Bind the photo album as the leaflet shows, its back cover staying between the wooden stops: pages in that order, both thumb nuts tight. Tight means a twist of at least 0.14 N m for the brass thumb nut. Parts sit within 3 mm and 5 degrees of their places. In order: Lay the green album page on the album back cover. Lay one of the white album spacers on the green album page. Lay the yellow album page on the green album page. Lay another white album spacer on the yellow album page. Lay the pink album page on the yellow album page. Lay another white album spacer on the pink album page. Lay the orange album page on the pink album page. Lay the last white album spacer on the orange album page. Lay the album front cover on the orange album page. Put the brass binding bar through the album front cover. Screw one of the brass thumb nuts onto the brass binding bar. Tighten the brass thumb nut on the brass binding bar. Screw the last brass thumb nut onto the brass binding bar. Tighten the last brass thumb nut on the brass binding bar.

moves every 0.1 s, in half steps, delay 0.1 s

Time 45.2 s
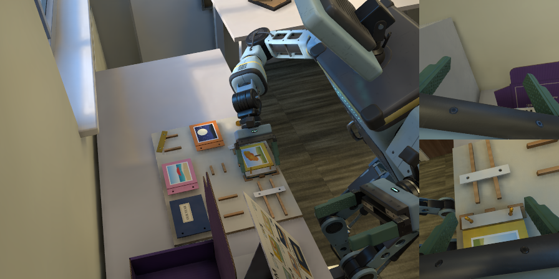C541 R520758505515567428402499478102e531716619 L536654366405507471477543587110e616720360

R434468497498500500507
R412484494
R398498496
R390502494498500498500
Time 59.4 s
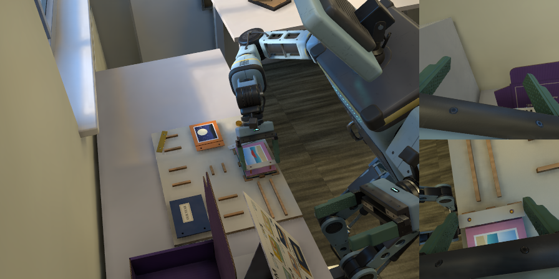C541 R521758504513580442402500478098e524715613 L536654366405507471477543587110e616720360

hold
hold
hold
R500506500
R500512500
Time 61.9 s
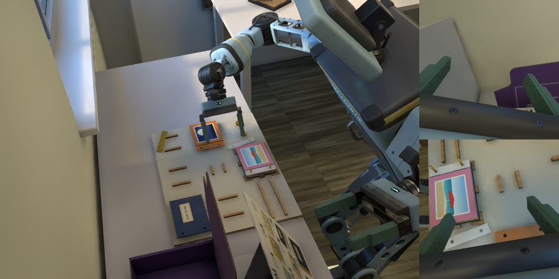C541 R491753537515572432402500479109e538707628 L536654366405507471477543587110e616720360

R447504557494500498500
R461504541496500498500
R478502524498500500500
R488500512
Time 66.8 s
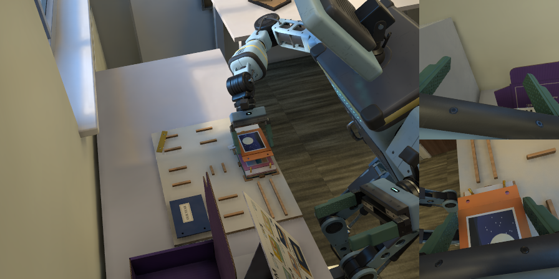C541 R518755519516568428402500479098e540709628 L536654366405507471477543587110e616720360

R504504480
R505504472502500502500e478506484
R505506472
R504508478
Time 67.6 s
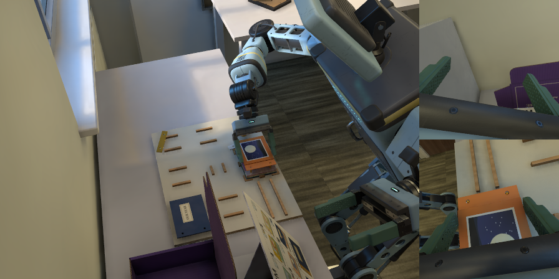C541 R519758512515569429402500479098e535713624 L536654366405507471477543587110e616720360

hold
hold
hold
R500504500
R500508500
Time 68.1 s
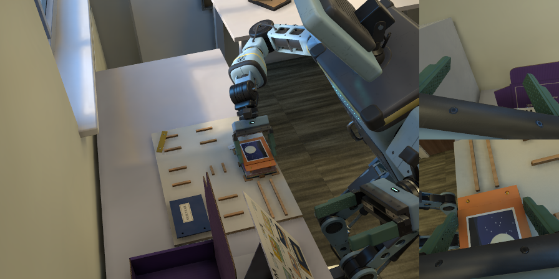C541 R519758512515569429402500479098e535713624 L536654366405507471477543587110e616720360

R500514500
R500516500
R500512500
R500508500500500500510
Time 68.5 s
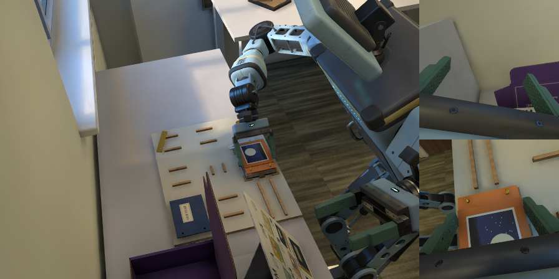C541 R519761512515569429402499478098e535714623 L536654366405507471477543587110e616720360

R500504500500500500504
hold
hold
R500498500
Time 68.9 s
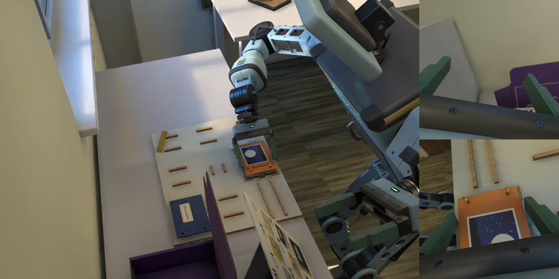C541 R519762512515569429402499478102e535714623 L536654366405507471477543587110e616720360

R500492500
R500484502500500500503
R498472506
R496462514500498500504
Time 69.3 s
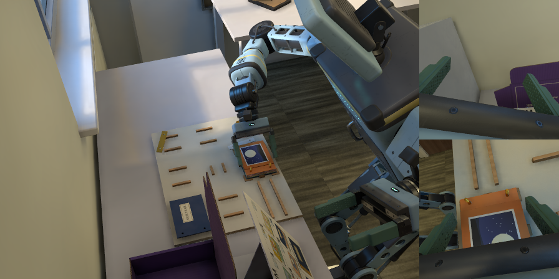C541 R519758512515569429402500478105e535713624 L536654366405507471477543587110e616720360

R487464534500494500500
R479474554500490500500
R471488573500488498500
R468500585500486498500
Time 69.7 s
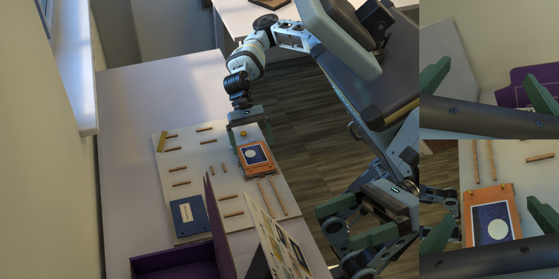C541 R515753523520569430404500473109e540708629 L536654366405507471477543587110e616720360

R468506587500486500500
R468506581502486500500
R475504566502488500500
R481504546500492500500
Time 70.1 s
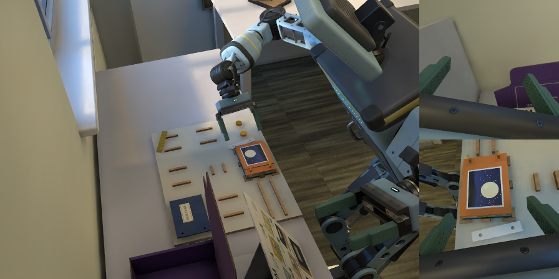C541 R509754540526569433407500463109e545705633 L536654366405507471477543587110e616720360

R492504526500494500500
R496502512
Re498492500
hold
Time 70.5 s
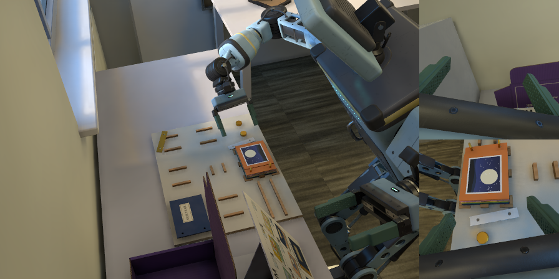C541 R507754544528569434408500461109e546704634 L536654366405507471477543587110e616720360

hold
hold
R502506498
R502514496
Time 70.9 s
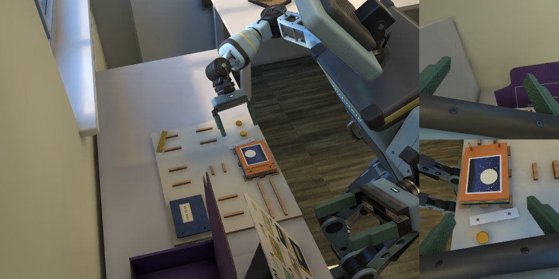C541 R507755544528569434408500461109e546704634 L536654366405507471477543587110e616720360

R504526494
R504534492
R504540492
R504538494
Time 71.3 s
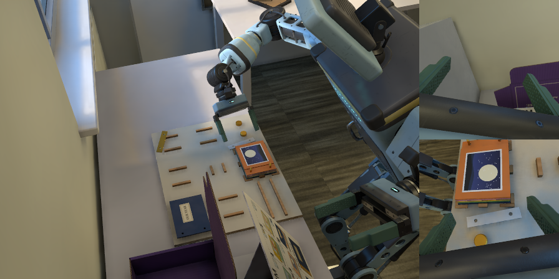C541 R508761542528569434408500461109e545706632 L536654366405507471477543587110e616720360

R502532496
R500522498
R500516498
R500510500502500500493
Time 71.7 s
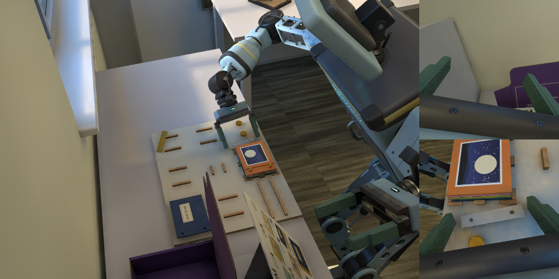C541 R508766541528569434408500461109e544708632 L536654366405507471477543587110e616720360

hold
R500502500500502500493
R500502500500502500493
hold
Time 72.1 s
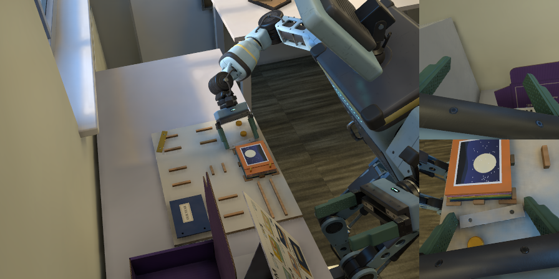C541 R508767541528569433408500462098e544708632 L536654366405507471477543587110e616720360

R500502502500500500493
hold
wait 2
R500498502
R500492500
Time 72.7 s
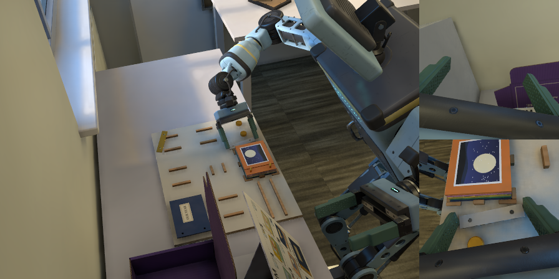C541 R508767541528569433408500462098e544708632 L536654366405507471477543587110e616720360

R500476500
R500462498
R502448494
R506444488500502500500
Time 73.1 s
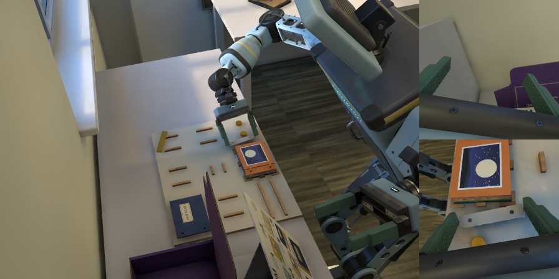C541 R508761541527569434408500462098e545706633 L536654366405507471477543587110e616720360

R511452468500504500500
R519470448500508500500
R525488426500512500500
R530502415500514500500e470514479
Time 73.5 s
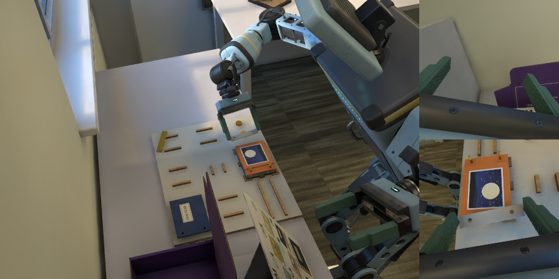C541 R512752533524570433406500466098e542706631 L536654366405507471477543587110e616720360

R532508413500514500500
R528508421500514500500
R523506436500512500500
R517502454498508500500
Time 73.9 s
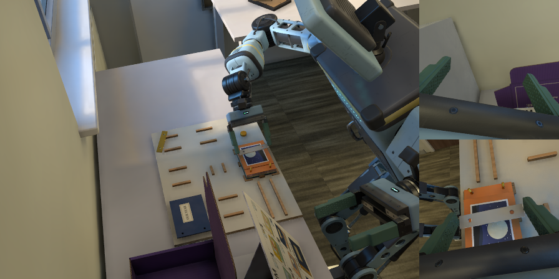C541 R518754515518570431403500475098e535710624 L536654366405507471477543587110e616720360

R510502474500504500500
R504502490500502500500
hold
hold
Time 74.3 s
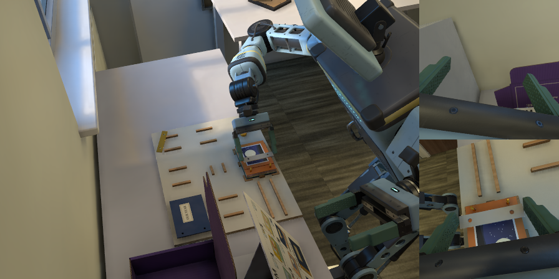C541 R520754511516569430402500478098e533712623 L536654366405507471477543587110e616720360

hold
R500502496502500502490
R502502490504500502500
R504504482508500502500
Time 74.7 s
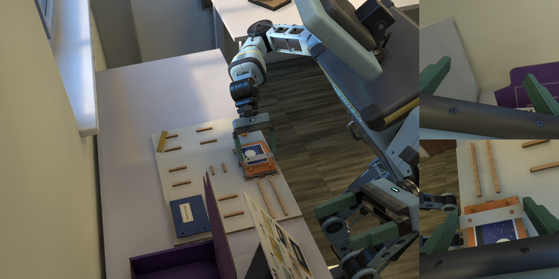C541 R520754510515570431402500478098e532712622 L536654366405507471477543587110e616720360

R504506476510502504500
R504508476510502504500
R504508480508500502500
R504510488506500502500
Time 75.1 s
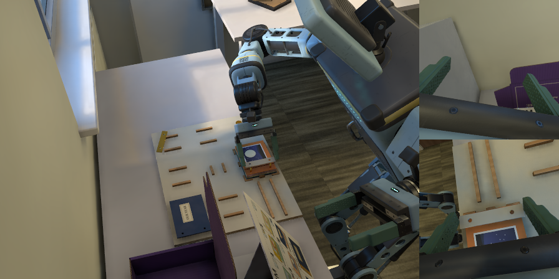C541 R521756505513575436402499479097e527714616 L536654366405507471477543587110e616720360

R502510494
R500508498
R500506500
hold
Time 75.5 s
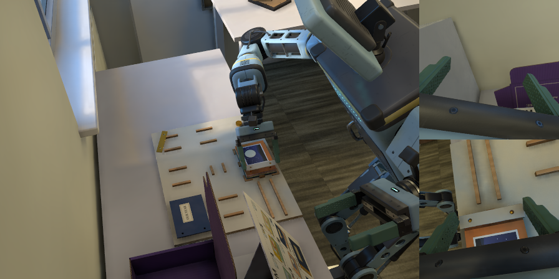C541 R521758504513576436402498479097e527715615 L536654366405507471477543587110e616720360

hold
R500500500
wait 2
R500504500
R500508500
R500514500
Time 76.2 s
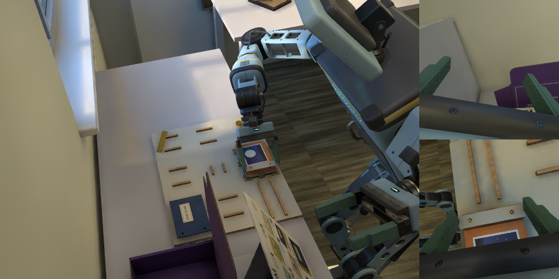C541 R521758504513576436402498479097e527716615 L536654366405507471477543587110e616720360

R500516500
R500512500
R500508500500500498510
R500504500500500498504
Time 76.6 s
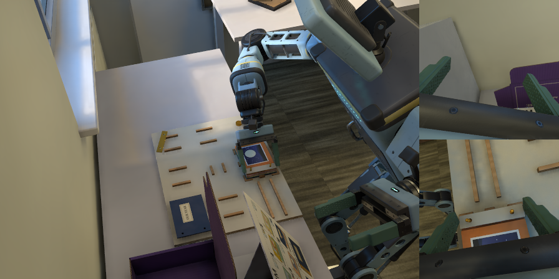C541 R521761504513576436402499479099e527717615 L536654366405507471477543587110e616720360

hold
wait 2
R500492500
R500484500500500502503
R494472494e490484498
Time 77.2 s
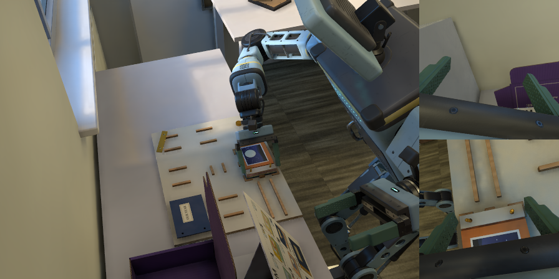C541 R521760504513576436402499479101e527716615 L536654366405507471477543587110e616720360

R484462488500500500506e482480488
R467464471498500498500
R449474457494500498500
R433488447494500498500
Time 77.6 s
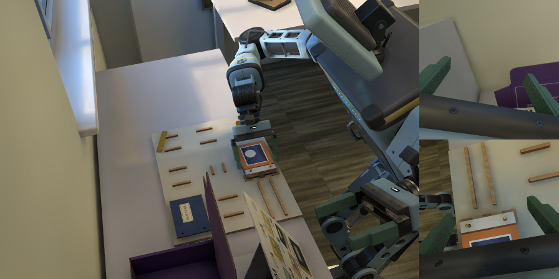C541 R516753500513575436402499479109e522714610 L536654366405507471477543587110e616720361

R423498439494500498500
R419504434492500498500
R419504434492500498500
R419504436492500498500e469508427
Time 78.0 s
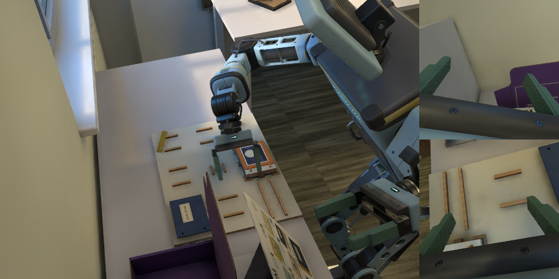C541 R500753487515572432402500479109e515718595 L536654366405507471477543587110e616720360

R419502436492500500500
R419502436492500500500
R421504436492500498500
R423504439494502498500
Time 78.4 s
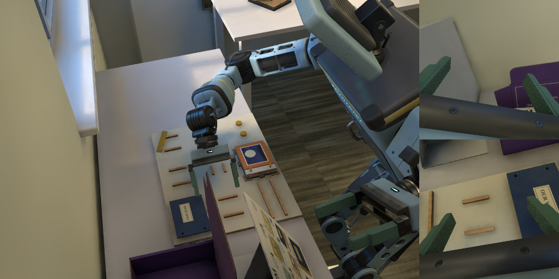C541 R482753473516567428402500478109e510719578 L536654366405507471477543587110e616719360

R427504443494502500500
R441502453494502500500
R457502465
R474502482498500502500
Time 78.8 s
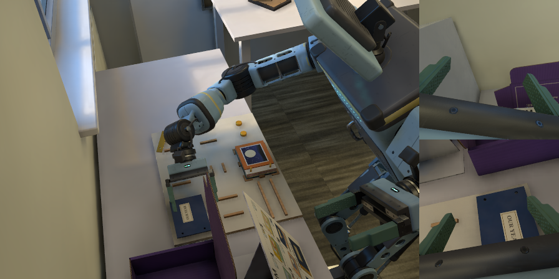C541 R468754462517564425402501478109e508719561 L536654366405507471477543587110e616719360

R488502492
hold
R500500500500502500500
R500500500
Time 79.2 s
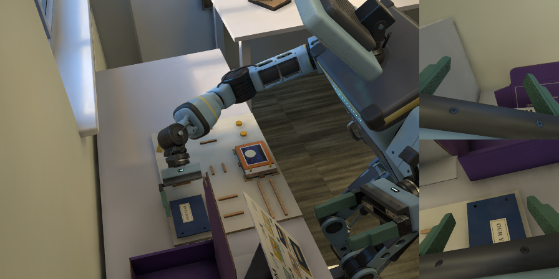C541 R466754460517564425402500478109e508719559 L536654366405507471477543587110e616720360

hold
hold
R500506498
R500512498
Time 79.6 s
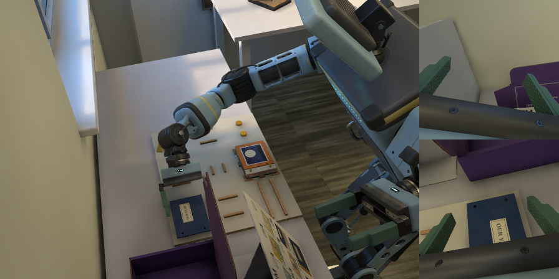C541 R466754460516564425402500479109e508719559 L536654366405507471477543587110e616720360

R502522494
R502530492
R502534492
R502532494
